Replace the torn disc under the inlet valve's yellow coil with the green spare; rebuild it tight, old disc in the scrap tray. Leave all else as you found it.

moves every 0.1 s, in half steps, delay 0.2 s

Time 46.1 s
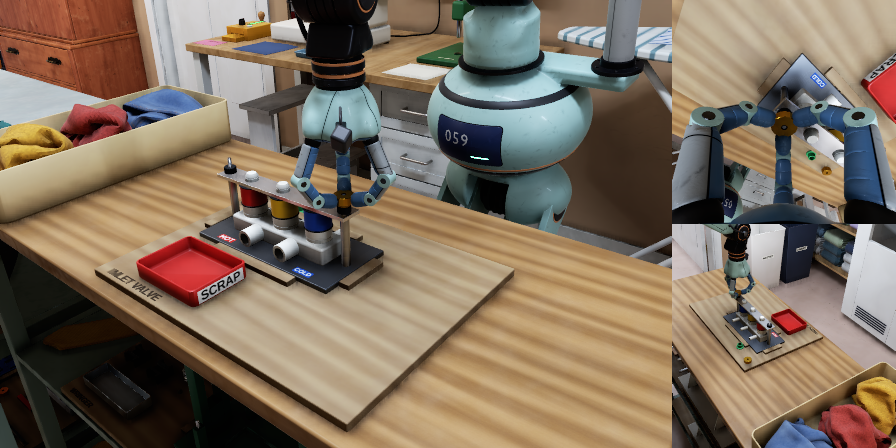C528 R501581415500600500405500533019t500482632i515509632m485508632e536477482

R503496500500390500500
R503496500500388500500
R503496500500388500500
R503496500500388500500
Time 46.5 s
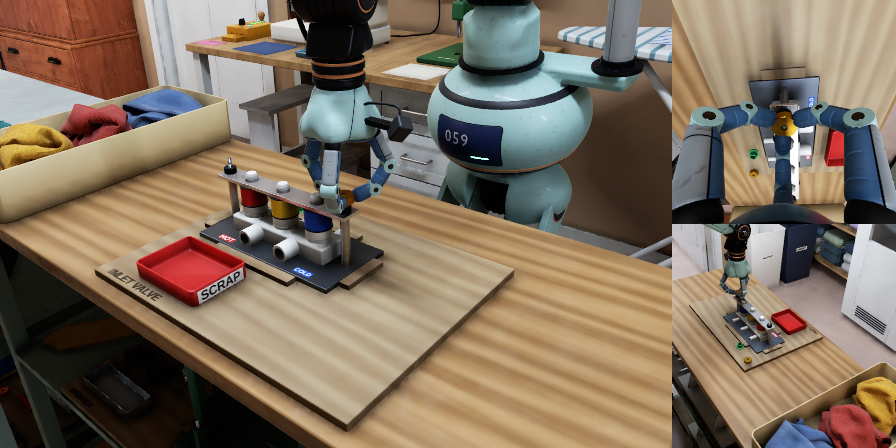C528 R501581414500600500407500462019t500482632i515510632m484508632e536477482

R503496500500388500500i486489489m516494489
R503496500500386500500
R503496500500390500500
R503496500500388500500
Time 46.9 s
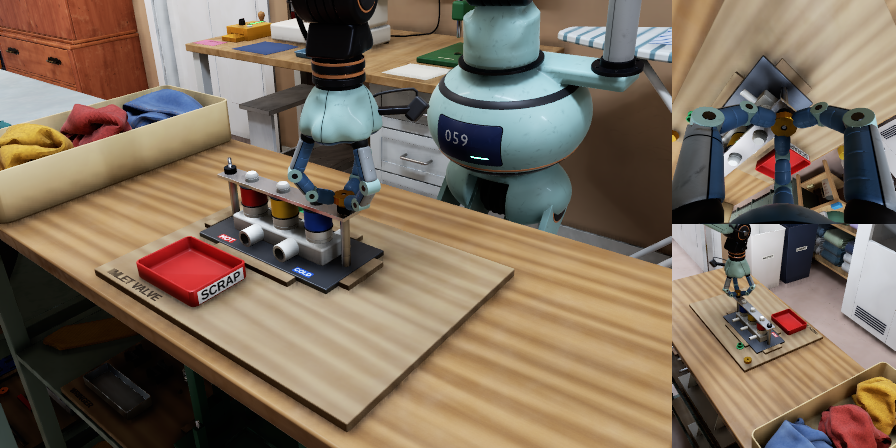C528 R501581414500600500476500403019t500482632i515510632m484507632e536477482

R503496500500388500500
R503496500500388500500
R504494501500388500500
R504494501500388500500
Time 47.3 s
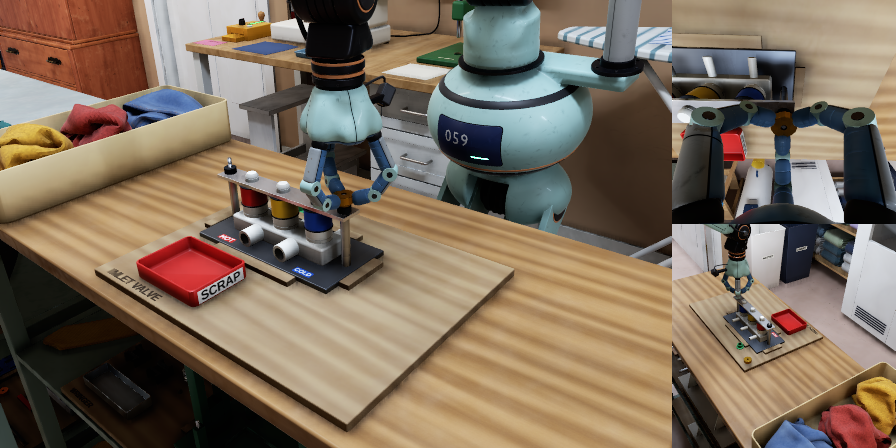C528 R501581414500600500546500411019t500482632i515509632m484507632e536477482

R501496501500388500500m516495489
R501496501500388500500
R501494501499388501500
R501494501499390501500
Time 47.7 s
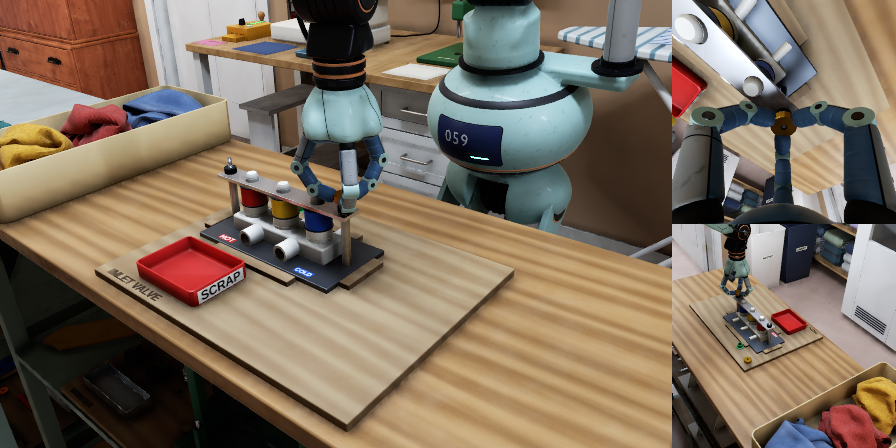C528 R501581414500600501599500485019t500482632i515509632m484507632e536477482

R500494500500388500500
R500494500500396500500t500507496i489492492m512496492
R500494500500436500500t500502499i496497498m504499498
R500496500500476500500t500499500i501500500m499500500
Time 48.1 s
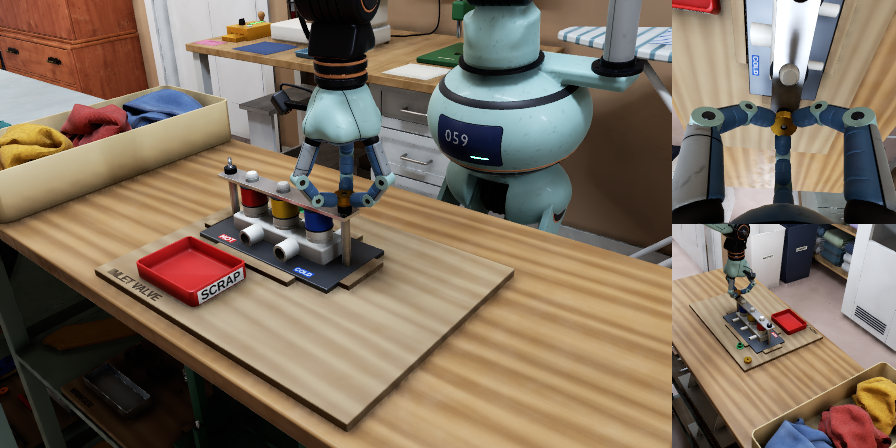C528 R501581414500600501578500563019t500482632i515509632m485508632e536477482

R500496500t500497500i502501500m497501500
Rt500495499i504502499m496502499
R500500500500500500500t500494500i504502499m495504500
Rt500497500i504502499m497503500
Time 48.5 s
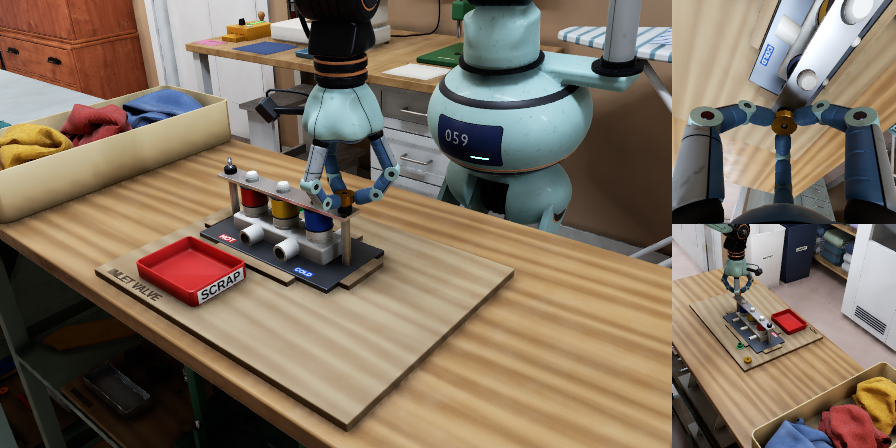C528 R501580414500600500564500577024t500479632i518510633m482508632e536477482

Ri502501500
hold
hold
R500502503
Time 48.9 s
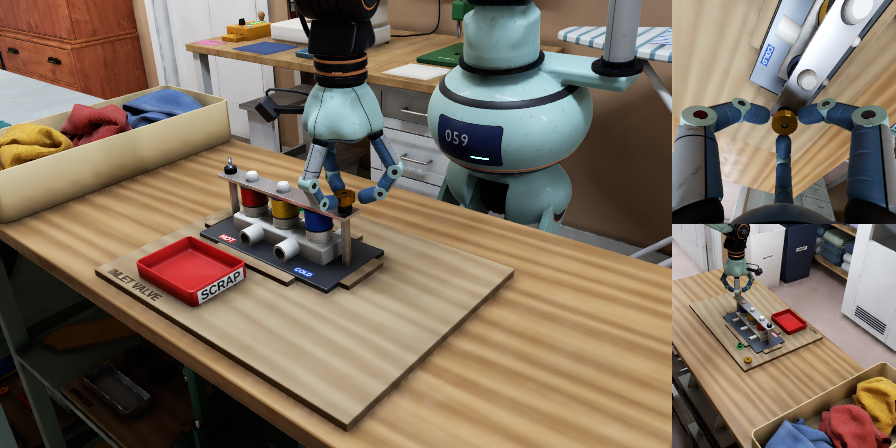C528 R501580414500600500564500577033t500475632i521512632m479512632e536477482

hold
R500500500
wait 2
R500500500500550500500
R500500500500600500500
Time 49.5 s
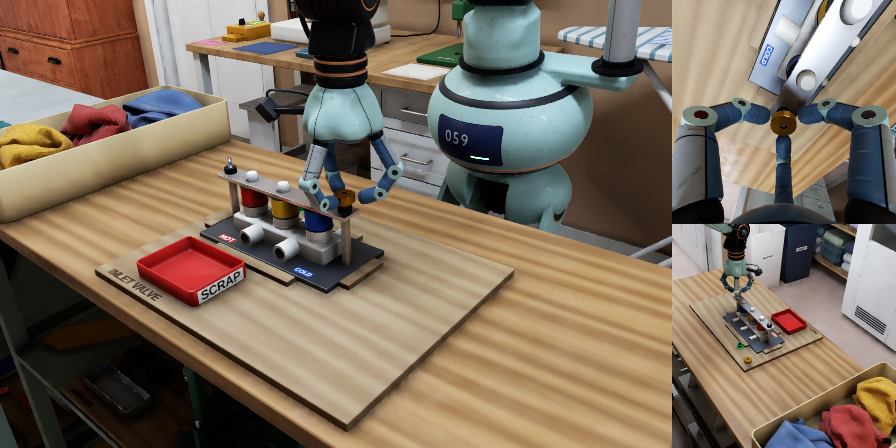C528 R501581415500600500564500577033t500475632i521512632m479512632e536477482

R500500500500618500500
R500500500500620500500
R500500500500620500500
R500500500500620500500
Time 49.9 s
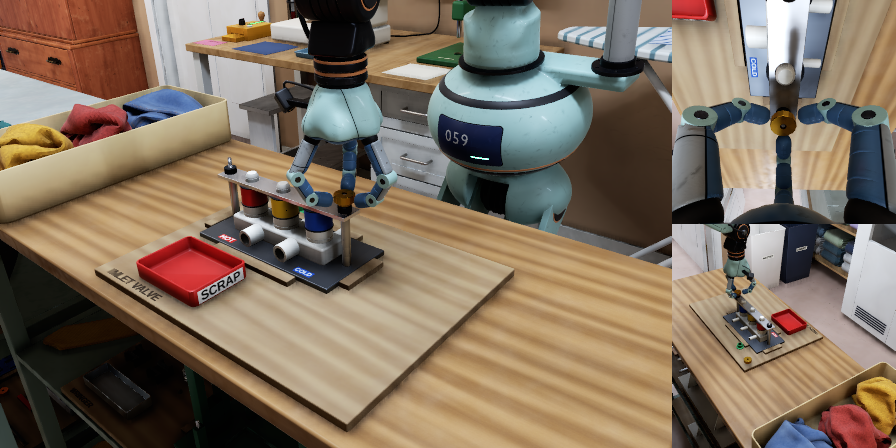C528 R501581415500600500598500518033t500475632i521512632m479512632e536477482

R500500500500620500500
R500500500500620500500
R500500500500620500500
R500500500500620500500
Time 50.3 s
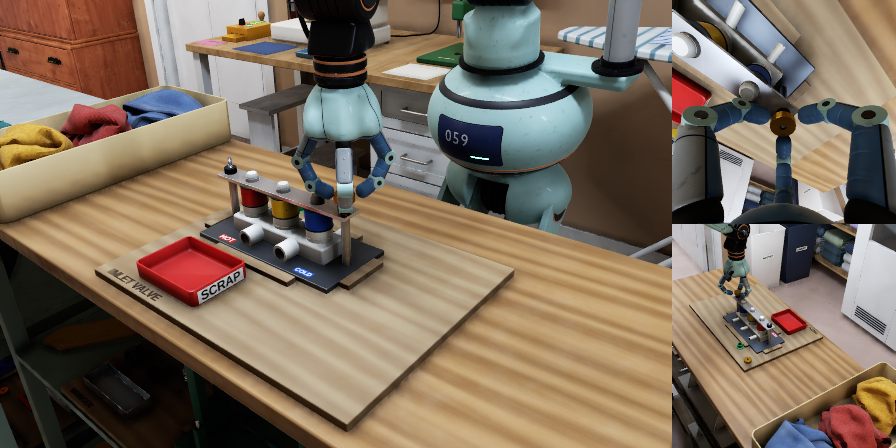C528 R501581415500600500575500434033t500475632i521512632m479512632e536477482

R499500499500618500500
R499500499500620500500
R500500500500620500500
R501500501500618500500
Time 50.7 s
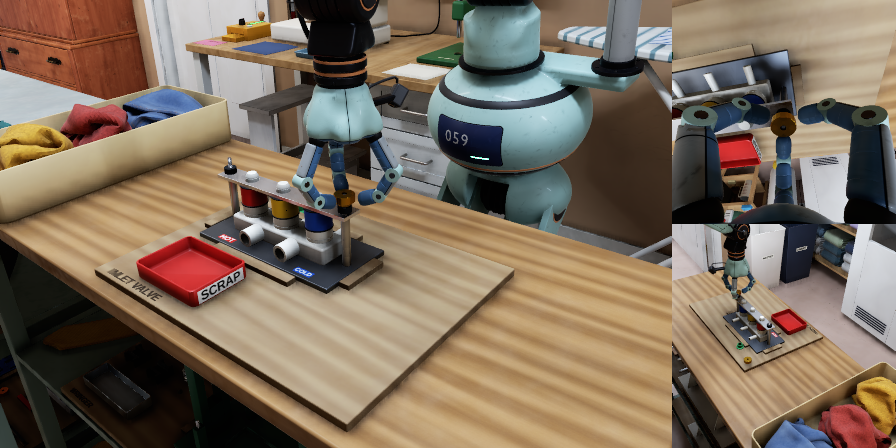C528 R501581414500600500495500400033t500475632i521512632m479512632e536477482

R500500500500620500500
R500500500500622500500
R500500500499620499500
R500500500499618499500
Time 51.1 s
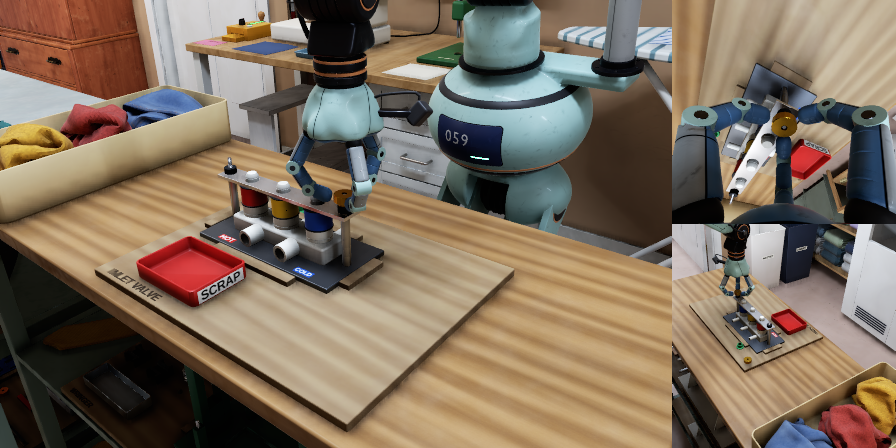C528 R501581414500600500419500442033t500475632i521512632m479512632e536477482

R500500500500620500500
R500500500500620500500
R500500500500618500500
R500500500500620500500
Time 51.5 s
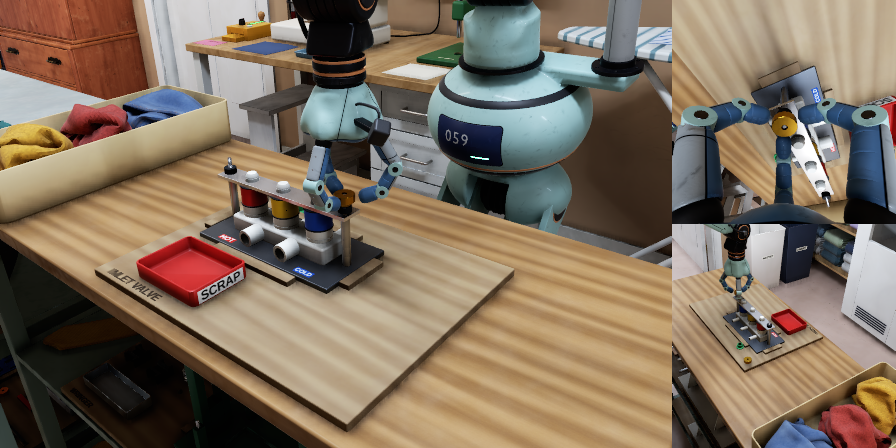C528 R501581414500600500404501527033t500475632i521512632m479512632e536477483

R500500500500620500500
R500500500500620500500
R500500500501618501500
R500500500501612501500t500506500i496498500m504498500
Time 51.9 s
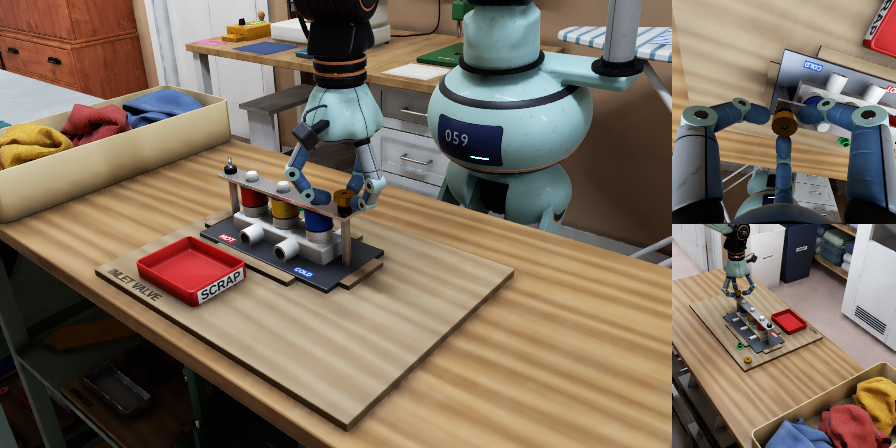C528 R501581414500600499461501592033t500475632i521512632m479512632e536477483

R500500500500570500500
Ri496498500
R500500500500504500500t500498500i496498500m504498500
Ri500500501m504498500
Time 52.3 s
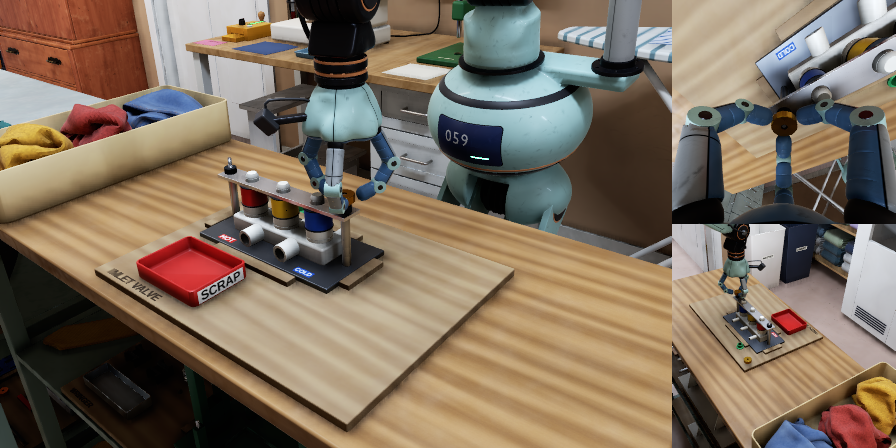C528 R501581414500600500524500597025t500480632i519511632m482510632e536477483

Ri501500500m504498500
Rt500502499i497498498m502499498
Rt500506498i492496495m506497496
Rt500509496i488494493m509495493
R500498500500468500500t500506497i490495494m508496494
